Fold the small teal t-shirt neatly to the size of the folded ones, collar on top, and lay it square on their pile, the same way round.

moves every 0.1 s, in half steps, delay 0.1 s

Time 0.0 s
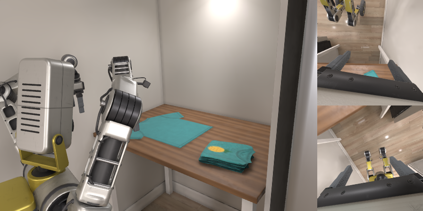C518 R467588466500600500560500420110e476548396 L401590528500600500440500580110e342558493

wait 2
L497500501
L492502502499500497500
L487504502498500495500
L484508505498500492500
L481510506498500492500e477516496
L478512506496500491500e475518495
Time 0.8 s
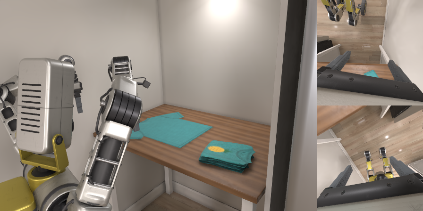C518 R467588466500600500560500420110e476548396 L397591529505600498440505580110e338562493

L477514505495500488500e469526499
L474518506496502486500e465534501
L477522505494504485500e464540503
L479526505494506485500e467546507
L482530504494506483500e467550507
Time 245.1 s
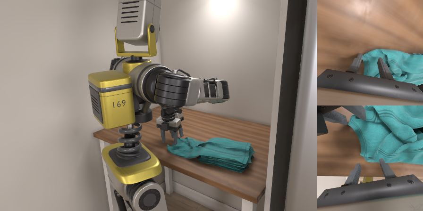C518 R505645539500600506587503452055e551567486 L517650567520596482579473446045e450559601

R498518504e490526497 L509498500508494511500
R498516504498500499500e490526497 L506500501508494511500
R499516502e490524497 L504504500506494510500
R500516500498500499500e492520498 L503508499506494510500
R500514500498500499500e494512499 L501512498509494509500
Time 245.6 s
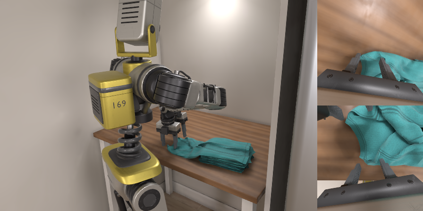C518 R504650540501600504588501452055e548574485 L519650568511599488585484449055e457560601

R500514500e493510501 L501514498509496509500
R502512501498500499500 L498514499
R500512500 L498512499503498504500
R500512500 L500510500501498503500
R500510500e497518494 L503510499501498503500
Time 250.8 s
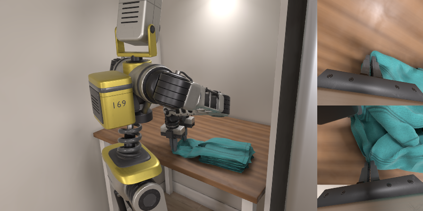C518 R509652536502600503588500452005e552577481 L524652564500600497588499452005e470563599

R501480498 L501480498502500501500
R501478498 L502480496
R500478496 L500478496502500501500
R499476493 L498476495
R499474493501500503500 L498474495
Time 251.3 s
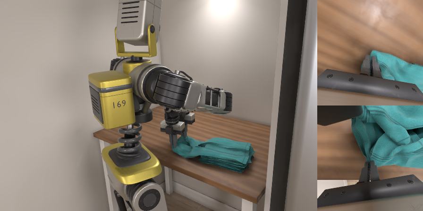C518 R509646535502600503588500452005e554574480 L524646563499600499588500452005e470561599

R501472494 L501472494e506482501
R501472494 L502472492501500503500e505482503
R502472492 L502470492
R502470492 L502470492
R504470493501500503500 L504470493501500503500
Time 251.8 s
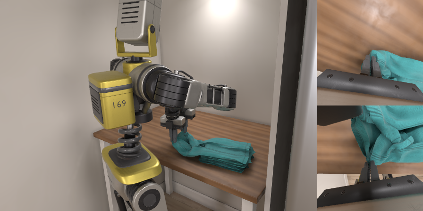C518 R510637533500600504588501452005e557571479 L525637561498600499588502452005e470557600

R504468493 L507468492503500504500
R506468489501500503500 L508466490
R507466488503500504500 L508466490501500503500
R509466489 L508466490501500503500
R510466490501500503500 L510466490503500504500
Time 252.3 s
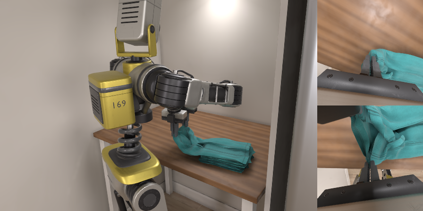C518 R512629531498600505588505452005e562566476 L527629559496600500588504452005e473554600

R510466490501500503500 L511468488503500504500
R511470488501500503500 L513468489503500504500
R513470489503500504500 L513470489501500503500
R514472487e517496477 L515472490501500503500
R516472488501500503500 L516472488503500504500
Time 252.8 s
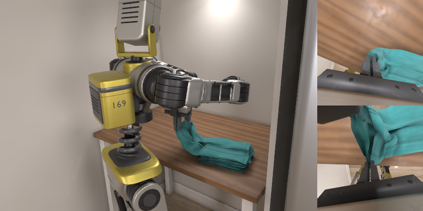C518 R515620527495600507588508452005e567563471 L531620556492600502587508452005e478551598

R516474488500500504500 L518472487503500504500
R520474488503500504500 L521474487503500504500
R521474487503500504500 L521476487
R521474487 L521476487501500503500e529484489
R521478487501500503500e507492488 L521478487501500503500e527482488
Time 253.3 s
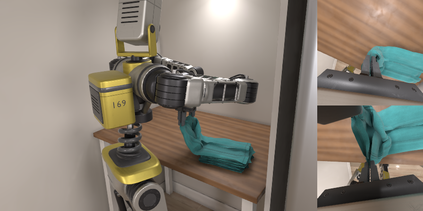C518 R521613524492599508587511452005e571560465 L536613552490599504587511452005e486547595

R514486492e509498484 L513486493501500503500
Re505498491
L500500500
hold
hold
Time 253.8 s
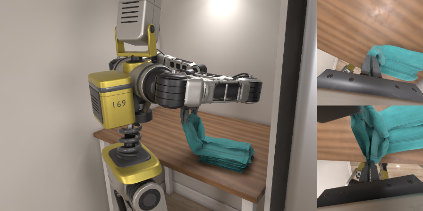C518 R522612523491599509587512452005e572559463 L537612551489599504587512452005e488546594

L500500500
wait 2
R499500502 L499500502 B500500499
L498500504500498500500 B500500497
R499500502 B500500495
R496500503502498501500 L496500503 B500500492
R495500504 L494500503502498501500 B500500490
R495500504500496500500 L492500507 B500500488
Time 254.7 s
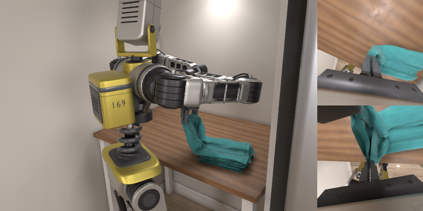C518 R523612523491599509587512451005e572560461 L538612551489599504587512451005e490546594

R494500506 L490500510500496500500 B500500486
R492500510500496500500 L487500511500494500500 B500500484
R490500510500494500500 L487500511500494500500 B500500483
R490500510500494500500 L485500515499494502500 B500500481
R489500512500494500500 L482500515499494502500 B500500480
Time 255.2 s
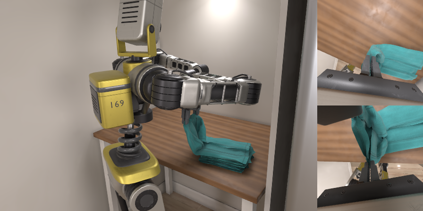C518 R523612522492599509586512450005e570559458 L540612550489599505586512451005e493546595

R489500512499494502500 L480500516500494500500 B500500478
R486500513501492503500 L479500518500494500500 B500500477
R485500515502492501500 L478500520502492501500 B500500477
R486500517501492498500 L477500521502490501500 B500500477
R486500517500490500500 L477500521500490500500 B500500476
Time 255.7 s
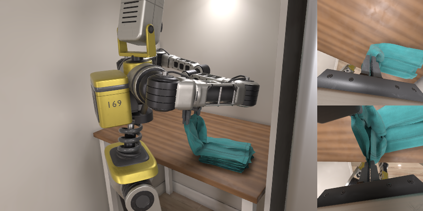C518 R524612521491599509585512449005e566559454 L540612548489599505585512449005e496546597

R484500516500490500500 L477500521500492500500 B500500476
R484500516500492500500 L477500521500492500500 B500500477
R484500516500492500500 L476500523500492500500 B500500478
R484500516500492500500 L476500523499492502500 B500500478
R487500516502492501500 L477500521501492503500 B500500479
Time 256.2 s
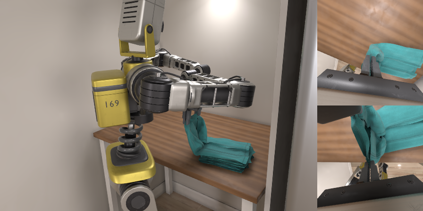C518 R524612521492599509585512448005e562559452 L541612548489599504585512448005e498546598

R487500516502492501500 L478500520502492501500 B500500480
R487500516500492500500 L479500518500492500500 B500500481
R485500515500492500500 L480500519500492500500 B500500483
R488498514500492500500 L481500517500492500500 B500500485
R489500512500492500500 L482500515500492500500 B500500487
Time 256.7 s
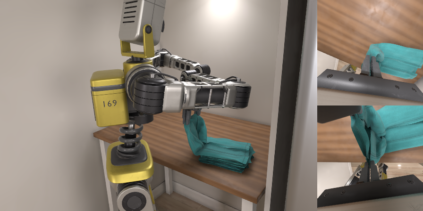C518 R524612521492599509585512449005e558559451 L540612549489599505585512449005e499547600

R490500510500494500500 L483500514500494500500 B500500489
R490500510500496500500 L486500513502496501500 B500500491
R491500509500496500500 L489500512502496501500 B500500493
R494500506 L490500510500496500500 B500500496
R495500504502498501500 L492500507
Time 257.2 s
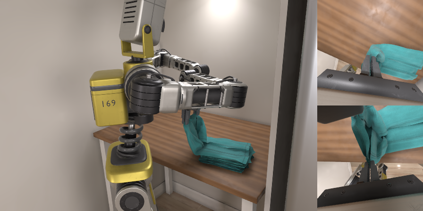C518 R523612522492599509586512450005e556559451 L539612550489599505586512451005e497547601

R495500504502498501500 L493500505500498500500
R496500503500498500500
L499500502
hold
hold
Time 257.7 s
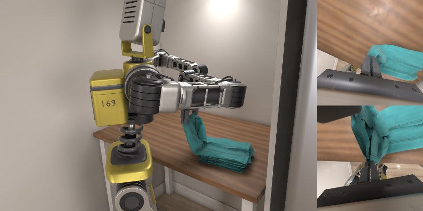C518 R522612523492599509587512451005e556559452 L538612551489599505587512451005e496547601

hold
R510492494 L510492494
R519482490 L519484490
R526480487501498503500 L524480486
R526484487 L524482486501498503500
R526484487 L526484487
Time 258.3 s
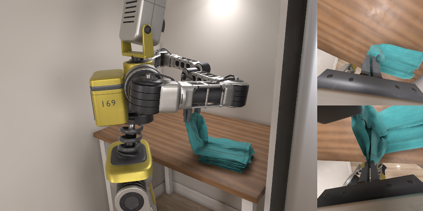C518 R527608520491599509587513452005e558557448 L543608548488599505587513452005e501546599

R527486485 L526486487
R527488485 L526488487
R527490485501500503500 L528492486
R528494486 L528494486502500501500
R529498484 L528496483
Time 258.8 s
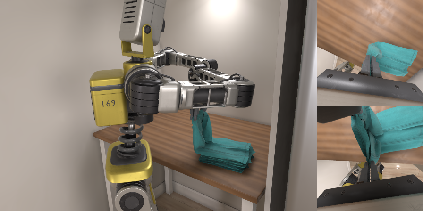C518 R535605517489599510587514452005e560556442 L550605544487599505587514452005e509545596

R529500484 L529498484
R529500484502498501500 L529502484501500503500
R532502483 L530504482
R533504482501500503500 L533504482
R534506480 L535504483
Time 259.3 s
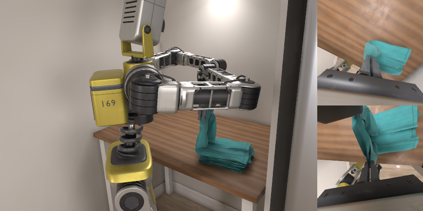C518 R542605513489599510587515453005e562556435 L557605540486599506587515452005e518545590

R533506482501500503500 L533506482502500501500
R533508482 L533508482e533498473
R533508482 L533508482501500503500e531496473
R531508481502500501500 L533508482
R530510482 L530510482
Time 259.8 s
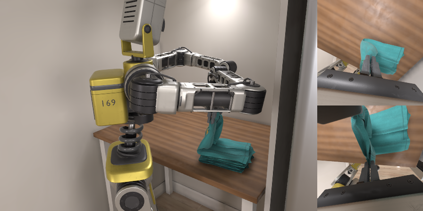C518 R551607508487599511587516453005e563557429 L567607535484599507586517453005e527545583

R529512484 L528512483
R527516485 L527514485
R527520485 L528518486
R527522485498500499500 L527522485
R527526485 L524528486
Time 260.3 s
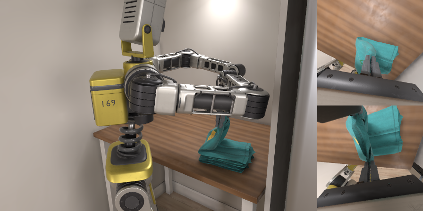C518 R560612503487599511587517453005e563559425 L575612531484599506586517452005e533548577

R524528486 L523530487499500497500
R523532487 L525532488
R520532488 L522530489
R513520493 L514520492
hold
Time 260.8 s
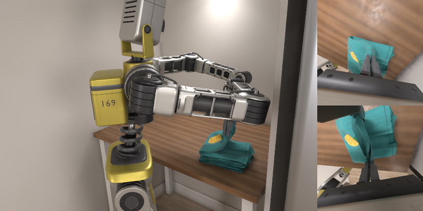C518 R565619500487599511587516453005e562562423 L581619528485599506587516452005e536552572

hold
hold
hold
hold
R506506497 L506506497
R511514492499500497500 L513514493
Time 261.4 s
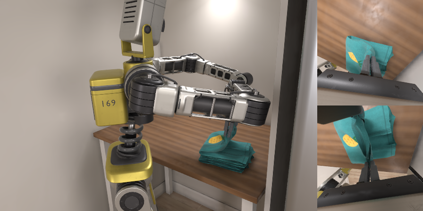C518 R566620500487599511587516453005e562562423 L581620527486599506587515452005e537552572

R514520492 L516520493500500500500
R513518493 L516518493
R513518493 L515518494499500497500
R510516494 L513518493
R510516494498500499500 L513516493
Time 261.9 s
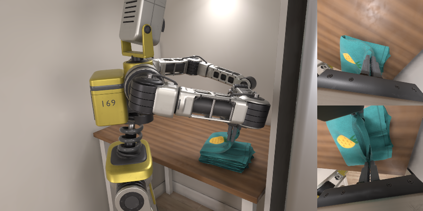C518 R569625498489599510587515453005e562564422 L585626525487599505587514452005e539555568

R510516494 L512516495
R509518496 L510516494498500499500
R507518495501500498500 L510516494
R507516495 L510514494
R506514497 L509514496501500498500
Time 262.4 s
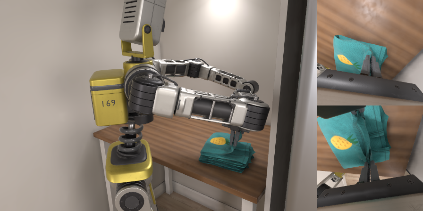C518 R572629497490599510587514453005e562566421 L588629524487599505587514452005e540557565

R506516497498500499500 L509514496e506498489
R506516497 L506516497
R506516497 L506514497498500499500
R504514497 L506514497
R501510498
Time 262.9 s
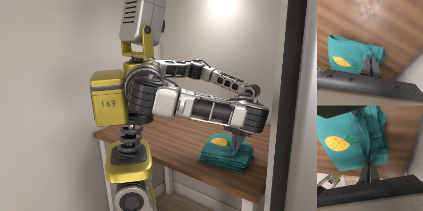C518 R573634496490599509587513453005e561568422 L590633523488599504587512452005e541558563

hold
hold
hold
R500506500 L500508500
R499512502 L499514502
R497514501 L497516501
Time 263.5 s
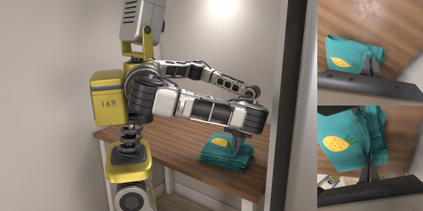C518 R573635496490599509587513452005e561569422 L590635523488599504587512452005e541560562

R497512501 L499512502
R499508502 L499508502
R500506500498500499510 L500506500500500500510
R500504500499500497505 L500504500499500497505
R501502498497500496504 L500504500497500496505
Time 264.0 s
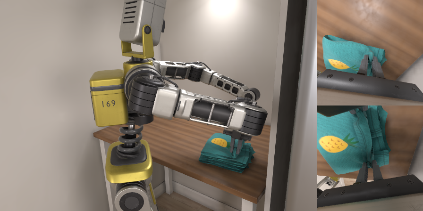C518 R573638496491599509587512453015e561570422 L590637523489599504587512452009e541561562

R501502498497500496500 L500502500497500496500
R502502501497500496512 L501502498497500496500
R503502499498500495500 L502500496498500495500
R504500497497500494514 L504500497497500494505
R507500495495500493500 L508500498495500493500
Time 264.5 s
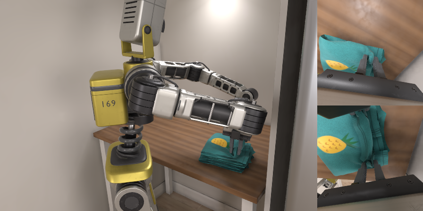C518 R573638495496600506588507452023e561569423 L590638523494600502587506452023e540561564

R509500496495500493500 L509502496495500493500
R512502495497500494500 L511502492497500494500
R514502492497500494504 L514502492497500494504
R515502490495500493500 L516502491495500493500
R514500492497500494500 L514500492497500494500
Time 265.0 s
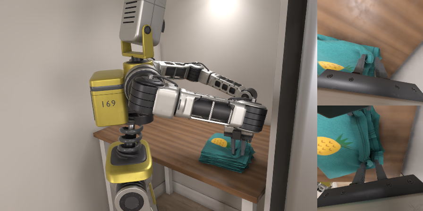C518 R577638494502600502588499452027e561568423 L594638521500600497588499452027e539562565

R509500496498500495500 L509500496498500495500
hold
L500500500
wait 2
R504500500498500499500 L504500497498500499500
R512502500497500496500 L507502495495500497500
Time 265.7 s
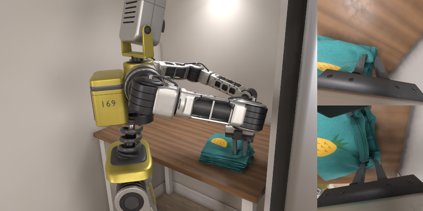C518 R578638493505600501588496452027e561567424 L595638520503600496588496452027e539562565

R514502499498500495500 L508502493495500497500
R514502499499500493500 L508502493496500495500
R514500499498500495500 L509502491496500495500
R513500498498500495500 L508502493496500495500
R513502498498500495500 L509502491495500497500
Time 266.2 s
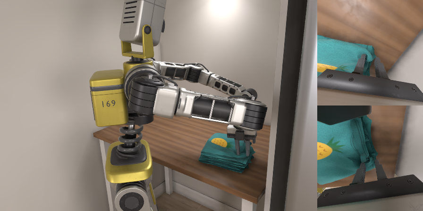C518 R582639493510600499587491452027e561567425 L597638518506600492587491452027e539563565

R514502496498500495500 L511500492495500497500
R514502496498500495500 L511500492496500495500
R514502496498500495500 L510502494
R511502497497500496500 L510502494497500496500
R512500495497500496500 L511500492498500495500
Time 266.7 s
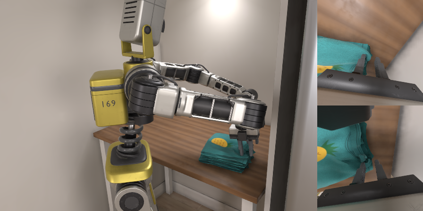C518 R585639492515599498587486452027e561566425 L600639517509599489587487453027e539564564

R512500495497500496500 L512502495498500495500
R514502496497500496500 L511502492497500496500
R514502496497500496500 L510502494497500496500
R512502495498500495500 L510502494497500496500
R509502496498500495500 L510502494497500496500
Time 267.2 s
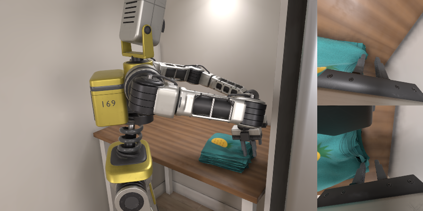C518 R589639491519598496586481453027e562566426 L603639515514598487586482453027e540565563

R509502496497500496500 L511500492497500496500
R511500497497500496500 L510500494498500495500
R510500494497500496500 L509502496498500495500
R510502494497500496500 L509502496497500496500
R509502496497500496500 L509502496497500496500
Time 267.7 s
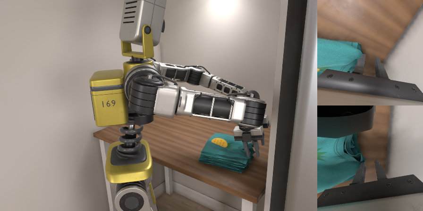C518 R592640489522597493585477453027e562565426 L606640513517597485585477453027e540566562

hold
hold
R500500500
hold
R500498500500500500503 L500498500
R501492498 L503492499
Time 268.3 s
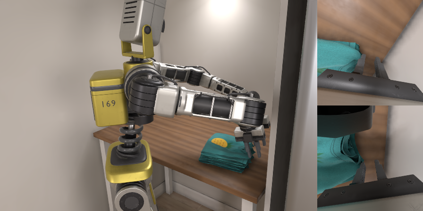C518 R592640489523597493585476454030e562565426 L606640513518597484585476453027e540566562

R501486498 L503486499500500500503
R501484498 L502482501
R501482498502500501500 L501480503
R500480500 L502480501
R498478499 L500480500501500503500e505482498
